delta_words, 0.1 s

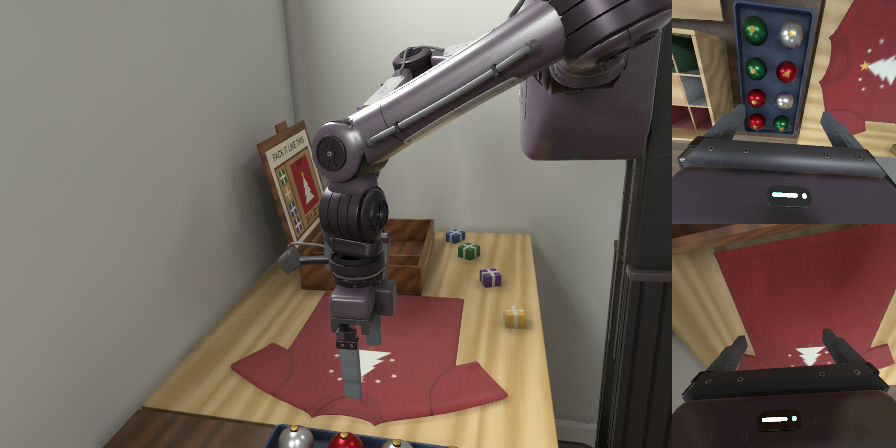R 7 479 1069, -10 98 -15, 95 5 -32, 110. L 6 411 616, 0 100 0, 27 0 96, 110. Base. Camera 604, -3 33 94, 100 8 0

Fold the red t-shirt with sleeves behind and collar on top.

R left 1 up 9 away 41 tipaway 5 cw 3 tipright 4 L right 0 tipaway 0 B500500500
